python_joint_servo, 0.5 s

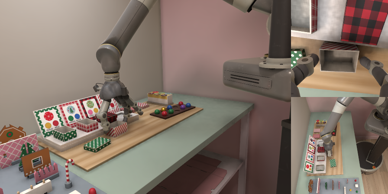R joints -48 50 12 93 -26 45 109, 387 490 53, 0 0 -100, 59 -81 0, 85, tips 0 -55 176, 30 125 157, 0 53 178, -30 125 157. Torso joints 793. Base. Camera -497 637 371, 93 -29 -24, -31 -95 -5
arm.servo_j([-0.830, 0.879, 0.205, 1.625, -0.455, 0.777, 1.907])
arm.gripper.move(0.085)
arm.move_thumb(0.000, -0.055, 0.176)
arm.move_index(0.030, 0.125, 0.157)
arm.move_middle(0.000, 0.053, 0.178)
arm.move_ring(-0.030, 0.125, 0.157)
torso.move(0.793)
base.move(0.000, 0.000, 0.000)

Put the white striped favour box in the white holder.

arm.servo_j([-0.831, 0.879, 0.205, 1.624, -0.455, 0.776, 1.908])
arm.gripper.move(0.075)
arm.move_thumb(0.000, -0.050, 0.176)
arm.move_index(0.030, 0.122, 0.159)
arm.move_middle(0.000, 0.048, 0.178)
arm.move_ring(-0.030, 0.122, 0.159)
